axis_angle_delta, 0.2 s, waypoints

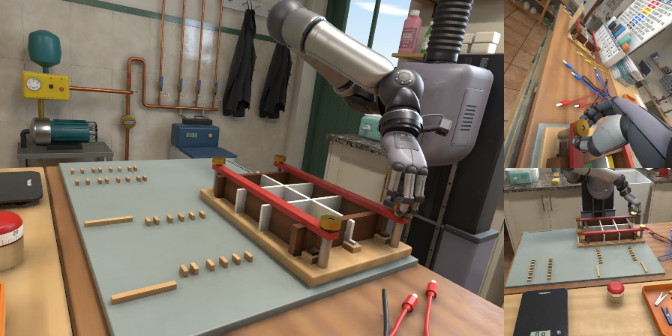R 319 148 97, 0 0 -100, 65 76 0, 21, tips 12 21 105, 20 56 106, 5 55 105, -8 34 55. Base. Camera 796 428 261, -54 -80 -25, -84 53 12

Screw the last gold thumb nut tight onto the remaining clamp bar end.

position: 0.0 0.1 0.0; rotation: -0.02 0.00 -1.00 28.3; gripper: 0.4; thumb: 0.3 2.3 -0.8; index: -0.1 -1.0 -0.4; middle: 0.0 -0.7 -0.3; ring: 0.0 0.0 -0.3
